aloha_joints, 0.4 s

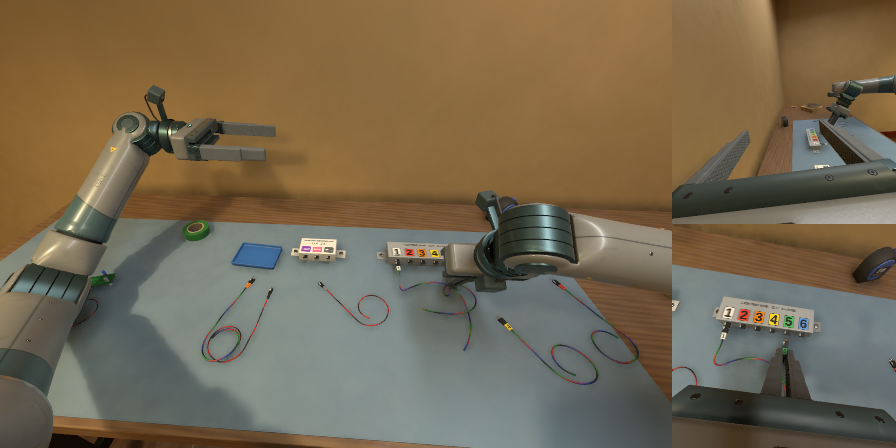R joints 84 41 -82 135 -121 92 82, 559 -143 21, 49 7 -87, 14 -99 0, 7. L joints 50 48 -17 85 -51 74 -51, 670 285 234, 24 -97 -7, -97 -24 4, 128. Torso joints 582. Camera 139 19 467, 76 16 -62, 21 -98 0
[0.879, 0.843, -0.296, 1.485, -0.896, 1.288, -0.886, 1.00, 1.467, 0.721, -1.436, 2.349, -2.104, 1.613, 1.439, 0.05, 0.582]

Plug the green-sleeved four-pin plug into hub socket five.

[0.878, 0.843, -0.295, 1.486, -0.896, 1.287, -0.886, 1.00, 1.466, 0.718, -1.436, 2.337, -2.107, 1.609, 1.432, 0.00, 0.582]
